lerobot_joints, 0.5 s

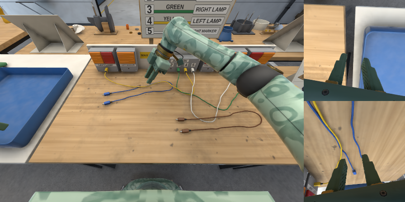R joints 91 14 -70 71 127 -100 -21, 574 16 91, -13 47 -87, -96 -27 0, 30. L joints 121 111 -91 130 134 -119 49, 324 471 128, 15 -3 -99, 19 98 0, 30. Torso joints 223. Base. Head 0 53. Camera 191 0 427, 60 0 -80, 0 -100 0
{"right_j1.pos": 91.0, "right_j2.pos": 14.2, "right_j3.pos": -70.0, "right_j4.pos": 70.9, "right_j5.pos": 126.8, "right_j6.pos": -100.2, "right_j7.pos": -20.7, "right_grip.pos": 27, "left_j1.pos": 120.7, "left_j2.pos": 111.1, "left_j3.pos": -91.2, "left_j4.pos": 129.9, "left_j5.pos": 134.3, "left_j6.pos": -119.3, "left_j7.pos": 48.6, "left_grip.pos": 27, "t1.pos": 222.7, "forward.pos": 0.0, "left.pos": 0.0, "turn_left.pos": 0.0, "pan.pos": -0.1, "tilt.pos": 53.3}

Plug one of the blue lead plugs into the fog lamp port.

{"right_j1.pos": 90.9, "right_j2.pos": 14.3, "right_j3.pos": -69.9, "right_j4.pos": 70.9, "right_j5.pos": 126.8, "right_j6.pos": -100.2, "right_j7.pos": -20.8, "right_grip.pos": 27, "left_j1.pos": 120.7, "left_j2.pos": 111.0, "left_j3.pos": -91.1, "left_j4.pos": 130.0, "left_j5.pos": 134.3, "left_j6.pos": -119.3, "left_j7.pos": 48.8, "left_grip.pos": 27, "t1.pos": 222.6, "forward.pos": -8.3, "left.pos": 101.2, "turn_left.pos": 0.0, "pan.pos": -0.1, "tilt.pos": 53.3}
